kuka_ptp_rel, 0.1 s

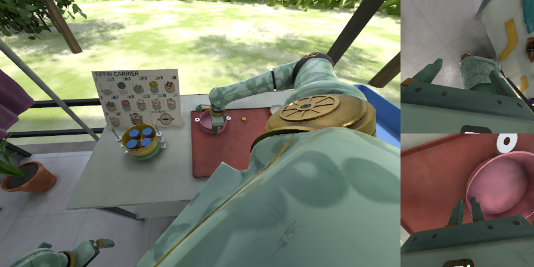R joints 56 83 -82 109 95 -72 5, 344 -451 846, 0 1 -100, 69 -72 0, 19. L joints 2 5 -9 112 56 -136 61, 343 218 769, 0 0 -100, 0 -100 0, 110. Torso joints 356. Base. Head -50 52. Camera 109 -58 1386, 40 -47 -78, -76 -65 0

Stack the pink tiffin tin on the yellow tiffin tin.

R: GRIP(0.0)
